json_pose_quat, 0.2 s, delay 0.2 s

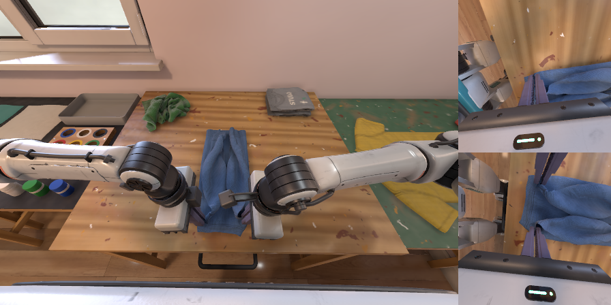R 297 -45 837, 10 16 -98, 99 1 10, 5. L 291 85 839, 0 -17 -98, 100 1 0, 6. Base. Camera 146 1 1306, 63 1 -77, 1 -100 0
{"right": {"position": [0.297, -0.045, 0.837], "rotation": [0.020, -0.698, -0.710, -0.092], "gripper": 0.005}, "left": {"position": [0.291, 0.085, 0.839], "rotation": [0.061, 0.702, 0.707, -0.063], "gripper": 0.006}, "base": [0.000, 0.000, 0.000]}

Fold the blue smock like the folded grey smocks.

{"right": {"position": [0.303, -0.046, 0.866], "rotation": [0.019, -0.698, -0.710, -0.091], "gripper": 0.006}, "left": {"position": [0.298, 0.085, 0.867], "rotation": [0.064, 0.702, 0.706, -0.060], "gripper": 0.001}}
